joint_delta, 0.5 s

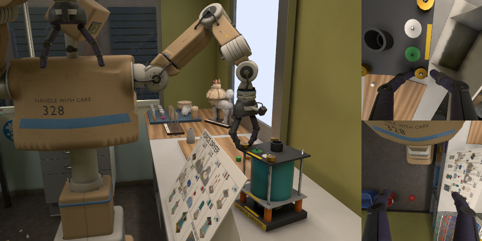R joints 152 -18 -127 46 48 107 -169, 282 46 523, 0 0 -100, 0 100 0, 126, tips 0 -74 146, 0 74 147. L joints 3 134 -27 115 -49 30 -134, 233 552 243, 0 0 -100, 36 -93 0, 34, tips 0 25 146, 0 -25 146. Torso joints 531. Base. Camera 1141 190 576, -95 16 -26, 17 99 -2

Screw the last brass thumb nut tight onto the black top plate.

R500499500499499501500500 L734495369532373480550508t500504500i500496500 B500500500
